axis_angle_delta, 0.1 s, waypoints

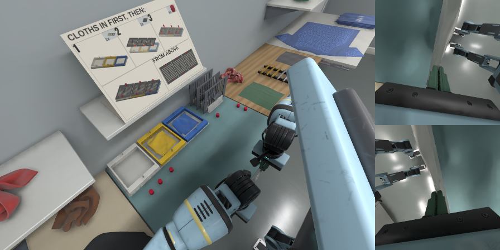R 315 -139 167, -1 0 -100, 100 0 -1, 2. L 314 81 166, -1 2 -100, -100 0 1, 2. Base. Camera 281 257 821, 50 -42 -76, -72 -69 -9

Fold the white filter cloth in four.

right position: 0.0 0.0 -0.1; gripper: 0.1
left position: 0.0 0.1 -0.1; gripper: 0.1
base: 0.0 0.0 0.0
